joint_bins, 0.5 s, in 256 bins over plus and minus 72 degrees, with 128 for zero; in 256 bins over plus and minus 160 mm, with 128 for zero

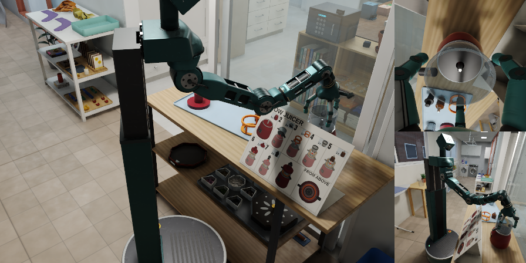R joints -6 57 65 10 -84 166, 689 80 203, 0 0 -100, -93 -38 0, 132, tips 0 -75 152, 64 37 152, -64 37 152. Torso joints 604. Base. Camera -55 -1209 1060, 12 82 -56, 99 -15 0

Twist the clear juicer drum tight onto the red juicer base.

134 139 103 166 116 65 228 128 129 128 128 128 128 128 128 128 128 128 128 128
